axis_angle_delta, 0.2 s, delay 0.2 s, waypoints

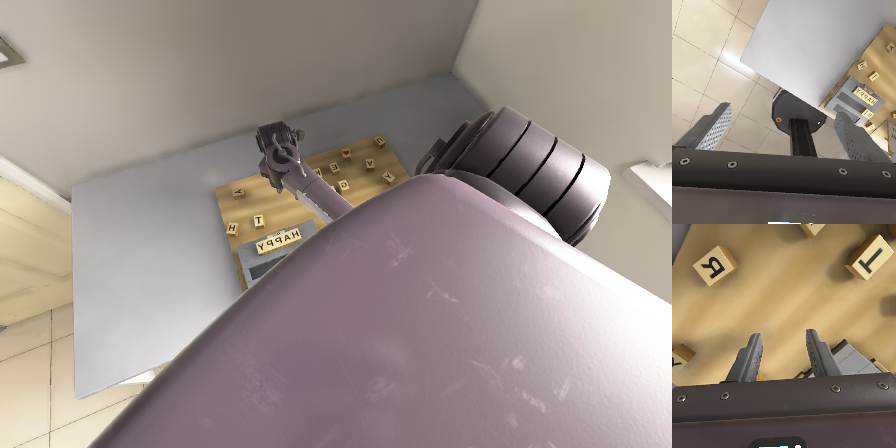R 479 -304 71, -1 1 -100, -95 -30 1, 46. L 546 192 542, 0 0 -100, 0 -100 0, 110. Base. Head -50 64. Camera 96 -48 759, 28 -34 -90, -77 -64 0

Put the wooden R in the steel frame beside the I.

right position: 8.0 -4.9 -0.4; rotation: -0.01 -0.02 1.00 24.2
left position: -0.1 0.0 0.0; rotation: 0.31 -0.69 0.66 0.1
base: 0.0 0.0 0.1
head: 0.1 0.0
